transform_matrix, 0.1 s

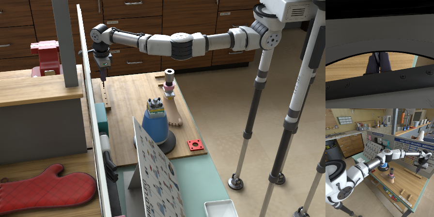R 896 -193 890, 1 -1 -100, 18 -98 1, 4. Base. Camera 989 1281 1865, -20 -76 -62, -97 23 3
matrix: 0.984 0.180 0.011 0.896 0.180 -0.984 -0.008 -0.193 0.009 0.010 -1.000 0.890; gripper: 0.004
base: 0.000 0.000 0.000

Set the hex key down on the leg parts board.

matrix: 0.983 0.181 0.011 0.897 0.181 -0.983 -0.009 -0.192 0.009 0.010 -1.000 0.888; gripper: 0.000
